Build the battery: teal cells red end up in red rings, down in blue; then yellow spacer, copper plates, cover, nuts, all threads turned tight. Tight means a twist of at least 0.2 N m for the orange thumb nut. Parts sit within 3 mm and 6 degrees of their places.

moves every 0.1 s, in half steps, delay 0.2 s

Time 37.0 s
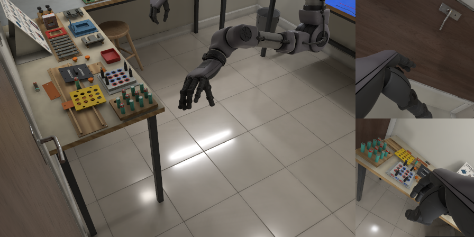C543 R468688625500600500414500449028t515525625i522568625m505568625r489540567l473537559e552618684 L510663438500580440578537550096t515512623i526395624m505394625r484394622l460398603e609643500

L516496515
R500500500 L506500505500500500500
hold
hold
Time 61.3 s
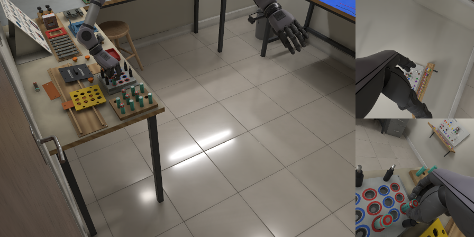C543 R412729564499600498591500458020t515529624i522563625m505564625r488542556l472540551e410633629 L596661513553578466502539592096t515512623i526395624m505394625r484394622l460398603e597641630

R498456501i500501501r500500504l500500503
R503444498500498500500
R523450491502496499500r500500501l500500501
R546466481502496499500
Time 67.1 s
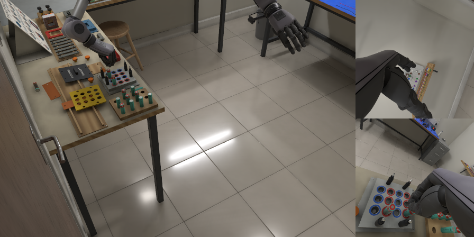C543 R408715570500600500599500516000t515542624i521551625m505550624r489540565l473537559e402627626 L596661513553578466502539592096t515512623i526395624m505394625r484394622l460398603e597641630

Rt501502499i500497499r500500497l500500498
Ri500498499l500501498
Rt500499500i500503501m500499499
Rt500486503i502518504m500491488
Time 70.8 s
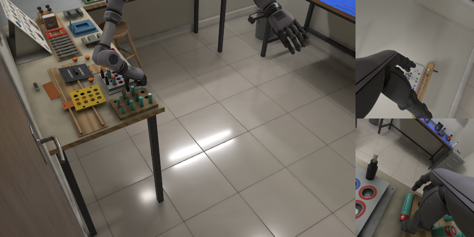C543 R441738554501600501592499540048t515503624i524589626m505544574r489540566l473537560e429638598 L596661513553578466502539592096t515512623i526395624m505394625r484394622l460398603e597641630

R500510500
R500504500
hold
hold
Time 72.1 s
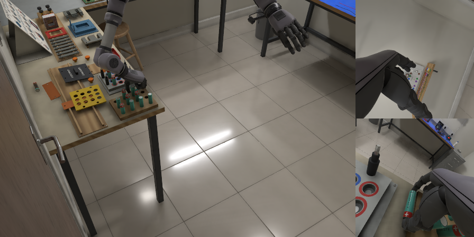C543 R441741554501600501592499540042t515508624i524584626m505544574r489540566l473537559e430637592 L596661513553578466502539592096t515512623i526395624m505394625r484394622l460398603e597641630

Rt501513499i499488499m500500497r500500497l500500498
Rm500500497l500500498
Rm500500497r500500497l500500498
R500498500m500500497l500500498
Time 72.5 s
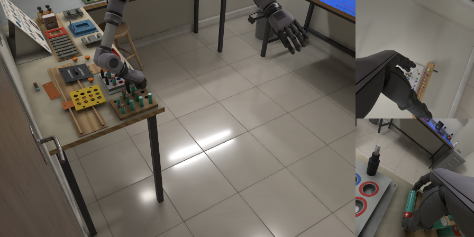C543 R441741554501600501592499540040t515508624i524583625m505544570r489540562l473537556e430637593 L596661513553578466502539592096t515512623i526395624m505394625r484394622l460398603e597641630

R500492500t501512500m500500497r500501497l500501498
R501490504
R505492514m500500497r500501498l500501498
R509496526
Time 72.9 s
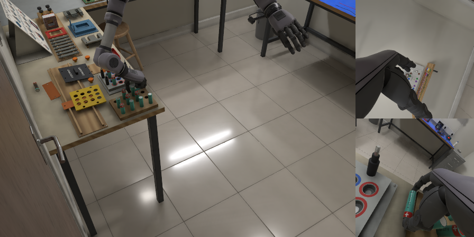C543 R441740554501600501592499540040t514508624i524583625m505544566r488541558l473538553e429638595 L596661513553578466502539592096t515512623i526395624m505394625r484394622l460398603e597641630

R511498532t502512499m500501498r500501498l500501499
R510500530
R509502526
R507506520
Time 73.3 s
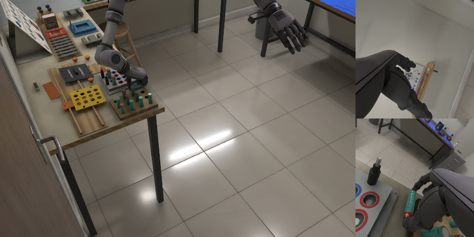C543 R443739559501600501592499540040t514508624i524583625m505544563r488542557l473539552e429640602 L596661513553578466502539592096t515512623i526395624m505394625r484394622l460398603e597641630

R506510511
R502510503
hold
hold
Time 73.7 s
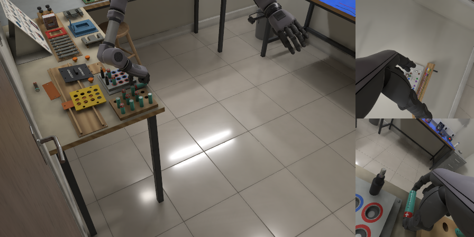C543 R444741563501600501592499540041t514509624i524583625m505545563r488542556l472539552e430641606 L596661513553578466502539592096t515512623i526395624m505394625r484394622l460398603e597641630

Rt502510500i499490500r500501500l500501499
Rt501504500i500496500
Rt500499500i500500499r500499500l500499500
Ri500501500r500499500l500499501
Rt500499500
Ri500501500
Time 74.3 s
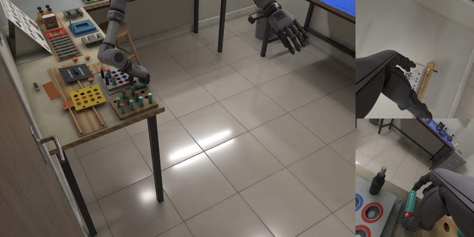C543 R444741563501600501592499540043t514507624i524584625m505545563r488542556l472539551e430641606 L596661513553578466502539592096t515512623i526395624m505394625r484394622l460398603e597641630

Rt500498500i500502500
Rt500498500
Ri500503500m500500502r500500502l500500501
Rm500499506r500499505l500499504
Rt501500500i500501500m500500506r500498507l500499505
R500496500m500500506r500498506l500499505
R500488500m500500505r500499505l500499504
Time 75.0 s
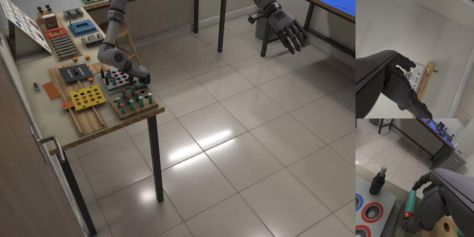C543 R444741563501600501592499540047t514505624i524588625m505544565r488542558l473539553e430641606 L596661513553578466502539592096t515512623i526395624m505394625r484394622l460398603e597641630

R500480500m500499504
R498472501m500499503
R500474500r500500501
R498480501m500500501
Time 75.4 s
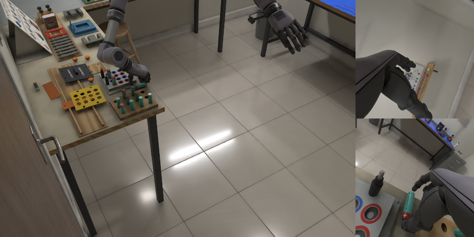C543 R444739563501600501592499540046t515505624i524588625m505544573r489540565l473537559e429641609 L596661513553578466502539592096t515512623i526395624m505394625r484394622l460398603e597641630

R500490500
hold
hold
R501500502500512500500t500503500i500496500
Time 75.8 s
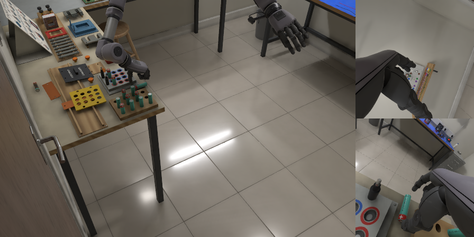C543 R444734563501600501592499540046t515505624i524588625m505543574r489540566l473537559e428641612 L596661513553578466502539592096t515512623i526395624m505394625r484394622l460398603e597641630

R501500502500528500500t500506500i499493500
R501498504500548500500t500509500i499490500
R502498503499564498500t500511500i499489500
R504498505499572498500t500510500i499489500
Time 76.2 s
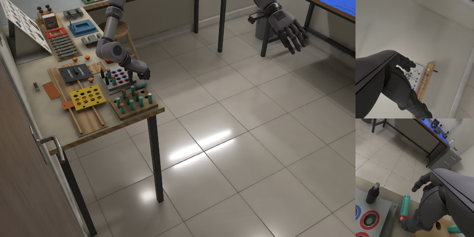C543 R444734563501600501595499530042t515508624i524585625m505543574r489540566l473537559e427641615 L596661513553578466502539592096t515512623i526395624m505394625r484394622l460398603e597641630

R502498506499576498500t500508500i499489500
R502498506499576498500t500507500i500496500
R504498505499578498500t500507500i500496500
R505496504499578498500t500501500i500496500
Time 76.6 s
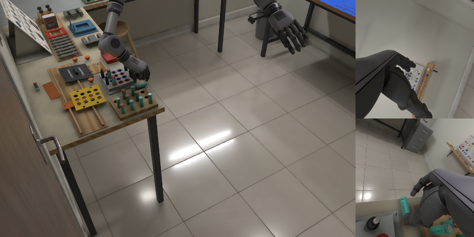C543 R445734564502600500596498473022t515520624i522569625m505543574r489540566l473537559e425640632 L596661513553578466502539592096t515512623i526395624m505394625r484394622l460398603e597641630

R505496506497576500500i500499500
R502498506498576501500t500501500i500499500
R504498505498572501500i500498500
R504498502497556500500t500507499i499493499m500500498r500501499l500500499
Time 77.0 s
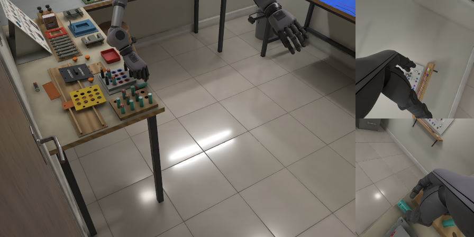C543 R446733565502600499571498430017t515523624i522566625m505543574r489540566l473537559e428639643 L596661513553578466502539592096t515512623i526395624m505394625r484394622l460398603e597641630

R504498502497538500500t500502500i500501500m500501500r500500501l500500501
R501498502498518501500i500502500m500500501r500500501
Rm500500501r500500501l500500501
Ri500501500
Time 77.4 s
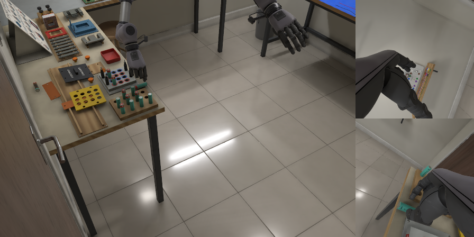C543 R446733566502600497535497407011t515528624i522563625m505543573r489540565l473537559e432638652 L596661513553578466502539592096t515512623i526395624m505394625r484394622l460398603e597641630

hold
R500502500
R502508499
R504516499502498499500
R504522499
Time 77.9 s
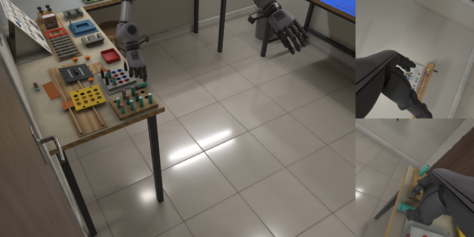C543 R446733566501600497533497406014t515526624i522566625m505544574r489540566l473537560e433638652 L596661513553578466502539592096t515512623i526395624m505394625r484394622l460398603e597641630

R502524499500498500500
R503524500
R503522500
R500520500
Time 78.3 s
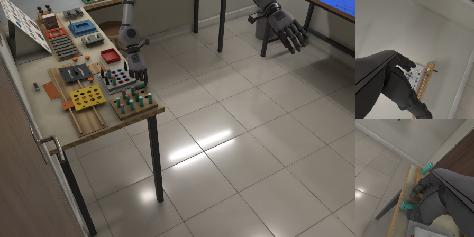C543 R447738566502600498535497406014t515526624i522566625m505544574r489540566l473537560e436640649 L596661513553578466502539592096t515512623i526395624m505394625r484394622l460398603e597641630

R498516501
R500508500
hold
hold
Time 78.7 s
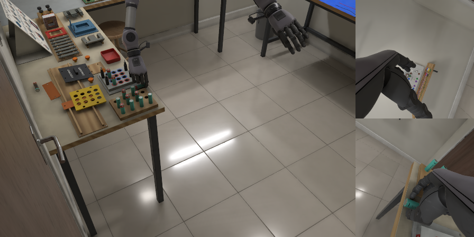C543 R447741566502600498535497406014t515526624i522566625m505544574r489540566l473537560e438641647 L596661513553578466502539592096t515512623i526395624m505394625r484394622l460398603e597641630

Rt500502500i500499500
Rt500505500i500496500
hold
Rt500504500i500496500
Rt500504500i500496500
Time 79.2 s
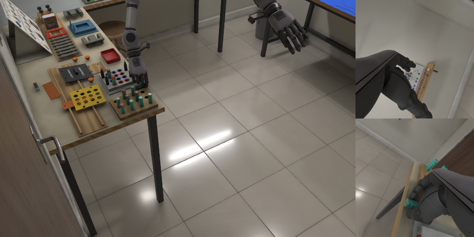C543 R447742566502600498535497406010t515529624i522564625m505544574r489540566l473537560e438641647 L596661513553578466502539592096t515512623i526395624m505394625r484394622l460398603e597641630

Rt500504500i500496500
Rt500501500i500499500
Ri500499499m500500499r500500499l500500499
Rm500500498r500500498l500500498
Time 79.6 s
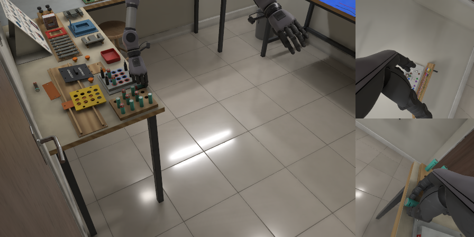C543 R447742566502600498535497406006t515532625i522561626m505544574r489540566l473537560e438641647 L596661513553578466502539592096t515512623i526395624m505394625r484394622l460398603e597641630

R499494498t501503499i500497499
R499486498
R496480498m500500499r500500499
R496478498
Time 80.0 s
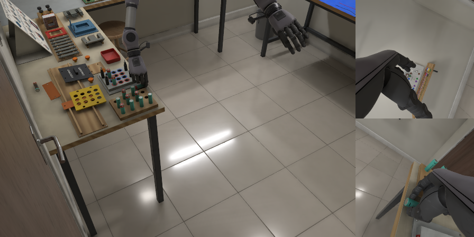C543 R447741565502600498535497406006t515532624i522562625m505544573r489540565l473537558e438641647 L596661513553578466502539592096t515512623i526395624m505394625r484394622l460398603e597641630

R493480498t500502500
R492480496
R490480493
R488480491
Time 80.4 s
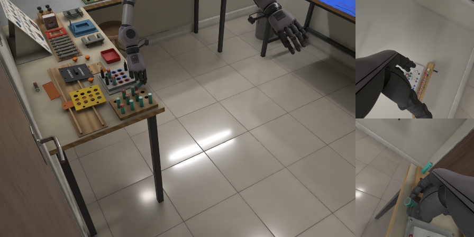C543 R446736565502600498535497406006t515532625i522561625m505544572r489540564l473537558e435639649 L596661513553578466502539592096t515512623i526395624m505394625r484394622l460398603e597641630

R488482491
R488484494
R489484496
R491484494
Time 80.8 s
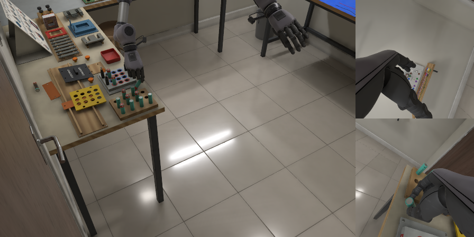C543 R443732563502600497535497406006t515532625i522561625m505544572r489540564l473537558e429638650 L596661513553578466502539592096t515512623i526395624m505394625r484394622l460398603e597641630

R494484495
R494484495
R495484496
R495486496
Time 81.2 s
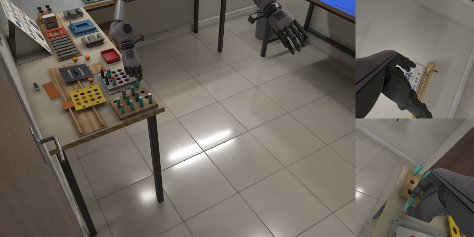C543 R441728562502600498535497406006t515532625i522561625m505544572r489540564l473537558e426636650 L596661513553578466502539592096t515512623i526395624m505394625r484394622l460398603e597641630

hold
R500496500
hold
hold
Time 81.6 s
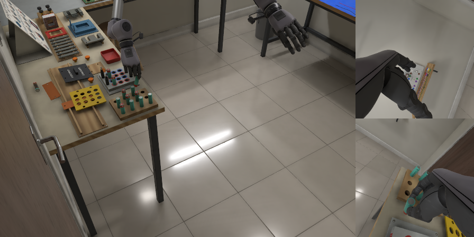C543 R441726562502600498535497406006t515532625i522561625m505544572r489540564l473537558e425635651 L596661513553578466502539592096t515512623i526395624m505394625r484394622l460398603e597641630

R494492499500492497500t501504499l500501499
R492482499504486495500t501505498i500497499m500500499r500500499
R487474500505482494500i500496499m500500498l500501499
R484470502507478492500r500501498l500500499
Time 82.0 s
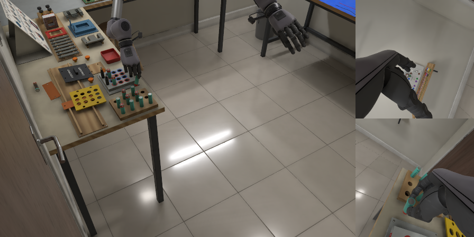C543 R440725562503600498538497408006t515532625i522561625m505544572r489540564l473538557e424635651 L596661513553578466502539592096t515512623i526395624m505394625r484394622l460398603e597641630

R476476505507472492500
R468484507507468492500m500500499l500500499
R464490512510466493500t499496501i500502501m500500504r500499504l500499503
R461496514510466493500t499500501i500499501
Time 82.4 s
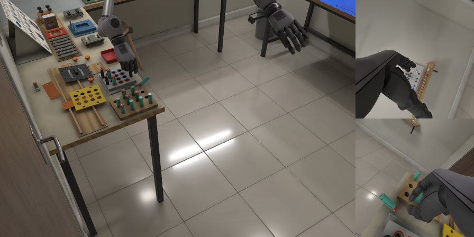C543 R436720563508600504555499416000t516536623i521558624m505544570r489541562l473538556e416632648 L596661513553578466502539592096t515512623i526395624m505394625r484394622l460398603e597641630

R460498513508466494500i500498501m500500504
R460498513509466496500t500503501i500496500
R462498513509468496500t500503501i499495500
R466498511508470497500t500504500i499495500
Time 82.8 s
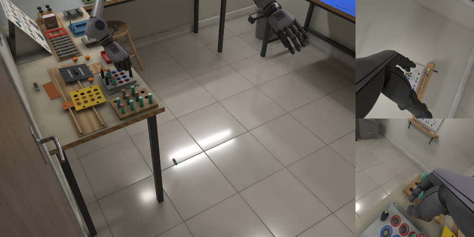C543 R427718566511598514577501436000t515536624i521556626m505543574r489540566l473537559e409630639 L596661513553578466502539592096t515512623i526395624m505394625r484394622l460398603e597641630

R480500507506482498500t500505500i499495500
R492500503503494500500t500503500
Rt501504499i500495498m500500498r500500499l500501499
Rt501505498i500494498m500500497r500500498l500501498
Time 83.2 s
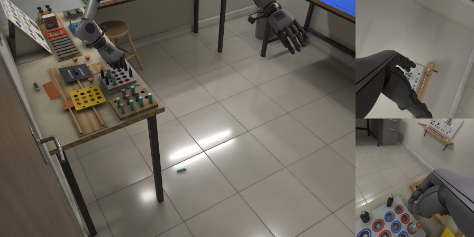C543 R422718568510598520585502447000t515540625i521552626m505543574r489540566l473537559e407630634 L596661513553578466502539592096t515512623i526395624m505394625r484394622l460398603e597641630

Rm500500497r500500497
R504498502t500502500i500499500
R510490507497504500500t500487502i501514503m500500501r500500501
R521482515494512502500t500469501i503531502m500500503r500500502l500499502
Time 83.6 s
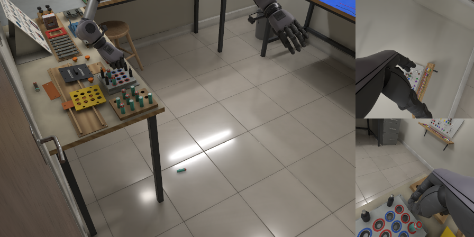C543 R422718568510598520585502447000t515540624i521551626m505544571r489540563l473538557e407630634 L596661513553578466502539592096t515512623i526395624m505394625r484394622l460398603e597641630

R533476525491518504500t500464499i503537499r500500503
R549476533489526506500
R563484541488532507500i501514497
R572490544489536508500
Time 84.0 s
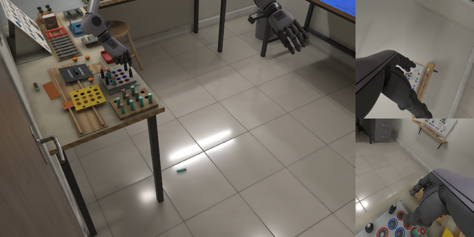C543 R429713573509599512577501437043t515507625i524586626m505543574r489540566l473537559e405625647 L596661513553578466502539592096t515512623i526395624m505394625r484394622l460398603e597641630

R575494544492538509500
R570496540492536509500
R567496540493534508500
R555498534495528506500
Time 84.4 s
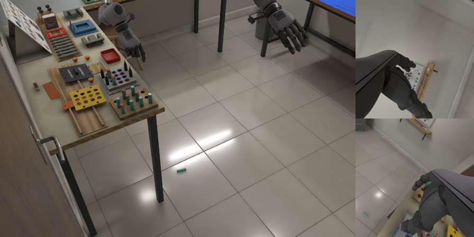C543 R443712581504600504559501420050t514503624i524590625m505544574r489540566l473537559e410622660 L596661513553578466502539592096t515512623i526395624m505394625r484394622l460398603e597641630

R538498521496520505500
R520498510498510501500
R507498502500504500500
R501500502
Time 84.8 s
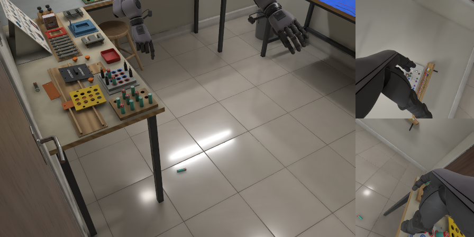C543 R453711587500600500544500410050t515502624i524590625m505544574r489540566l473537559e419621672 L596661513553578466502539592096t515512623i526395624m505394625r484394622l460398603e597641630

hold
hold
B500501498
B502503492
B505507483
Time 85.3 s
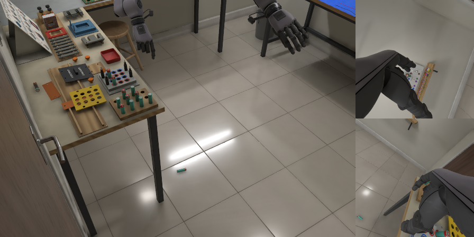C543 R453711587500600500543500410050t515502624i524590625m505544574r489540566l473537559e420621673 L596661513553578466502539592096t515512623i526395624m505394625r484394622l460398603e597641630

B508512474
B511516464
B514519456
B516522448
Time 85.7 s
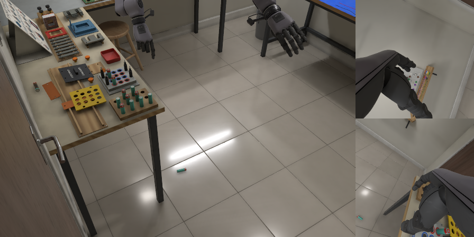C543 R454711588500600500538500408050t515502624i524590625m505544574r489540566l473537559e425621675 L593661508551578464506539592096t515512623i526395624m505394625r484394622l460398603e600641624

B518526441
B520528435
B522530429
B523531426
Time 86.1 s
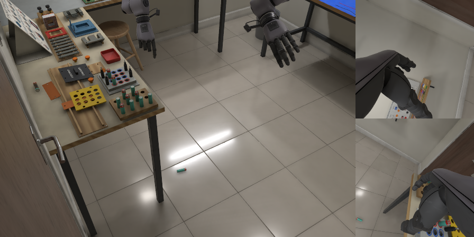C543 R457711591500600500524500403050t515502624i524590625m505544574r489540566l473537559e441621681 L582661490545578457520539590096t515512623i526395624m505394625r484394622l460398603e606641604

B524533422
B525534420
B525534419
B526534418
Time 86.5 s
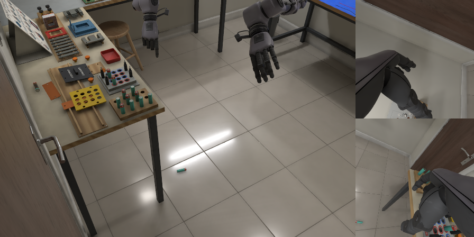C543 R463711593500600500502500400050t515502624i524590625m505544574r489540566l473537559e467621685 L562661467535578447540539583096t515512623i526395624m505394625r484394622l460398603e611641573

B525532422
B524532424
B522531428
B521529432
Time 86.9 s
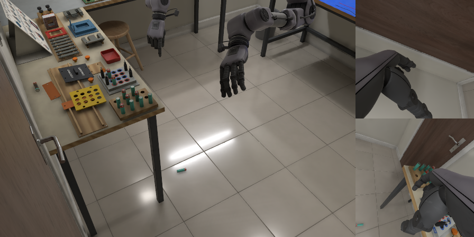C543 R469711595500600500477500403050t515502624i524590625m505544574r489540566l473537559e495621682 L534661448521578441559539571096t515512623i526395624m505394625r484394622l460398603e607641539

B519525439
B516523446
B514520452
B512517460
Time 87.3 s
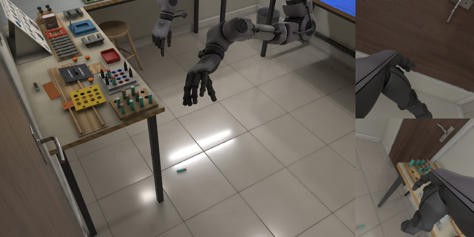C543 R474711595500600500457500410050t515502624i524590625m505544574r489540566l473537559e518621675 L508661438508578438572539557096t515512623i526395624m505394625r484394622l460398603e598641512

B509514469
B506510478
B503505488
hold
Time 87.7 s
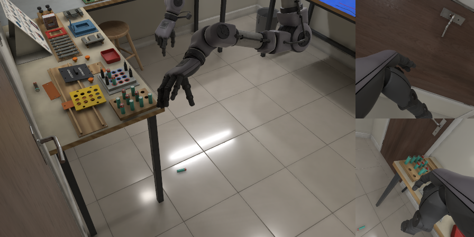C543 R477711595500600500446500416050t515502624i524590625m505544574r489540566l473537559e532621668 L491661434500578437579539548096t515512623i526395624m505394625r484394622l460398603e590641496

hold
hold
hold
hold
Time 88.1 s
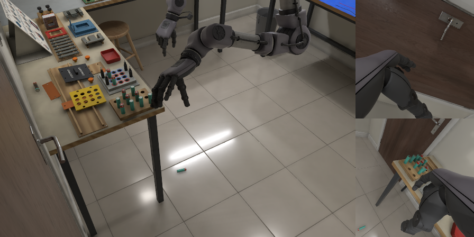C543 R478711595500600500445500417050t515502624i524590625m505544574r489540566l473537559e534621667 L488661434499578437580539546096t515512623i526395624m505394625r484394622l460398603e589641494

R500502500 L500502500
R500508500e500508500 L500508500e500508500
R500516500e500518500 L500518500e500518500
R500524500e498526501 L500524500e500526500
R500530500e498532501 L500530500e500532500
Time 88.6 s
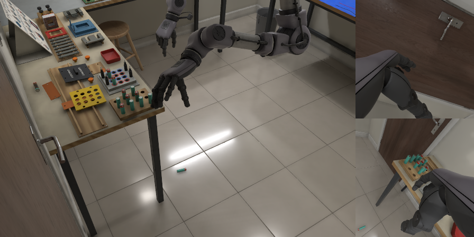C543 R478712595500600500445500417050t515502624i524590625m505544574r489540566l473537559e534621667 L488661434498578437580539546096t515512623i526395624m505394625r484394622l460398603e589642494

R500536500e500536500 L500536500e500538500
R500544500e502542499 L500542500e501540502
R500550500e504546495 L500548500e500542503
R500552500e504548492 L500552500e501544504
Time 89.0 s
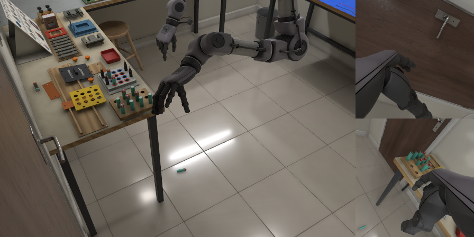C543 R478719595500600500445500417050t515502624i524590625m505544574r489540566l473537559e534628667 L488668434499578437580539546096t515512623i526395624m505394625r484394622l460398603e589649494

R501546502e502542499 L500546500e500542503
R500542500e500540500 L500542500e500542500
R500540500e500540500 L500540500e500540500
R500540500e500540500 L500540500e500540500
